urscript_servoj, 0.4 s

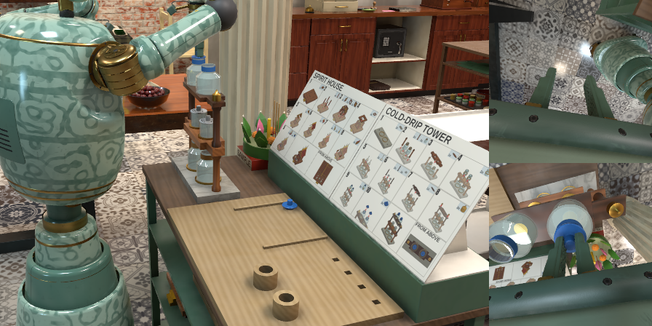R joints 119 13 -92 76 152 -121 133, 500 -39 1181, 0 0 -100, 46 89 0, 14. L joints 92 82 -71 119 143 -129 -120, 372 398 1085, 0 0 -100, -41 -91 0, 41. Torso joints 341. Base. Camera -728 -1352 1520, 69 62 -37, 68 -74 2
servoj([2.0837, 0.2222, -1.6138, 1.3209, 2.6564, -2.1121, 2.3205]) # right
rq_move(222) # right
servoj([1.6111, 1.4323, -1.2375, 2.0817, 2.5035, -2.2588, -2.0874]) # left
rq_move(160) # left
set_torso([0.341])
set_base([0.000, 0.000, 0.0000])

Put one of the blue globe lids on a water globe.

servoj([2.0780, 0.2250, -1.6116, 1.3206, 2.6549, -2.1079, 2.3160]) # right
rq_move(192) # right
set_base([0.000, 0.000, -0.0002])
